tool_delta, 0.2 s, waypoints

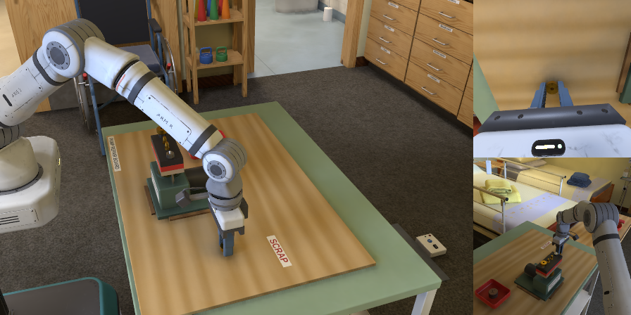R -25 719 762, -1 100 0, -31 -1 95, 23. Base. Camera 746, 0 54 84, 100 0 0

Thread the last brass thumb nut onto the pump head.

R500500482500500500477
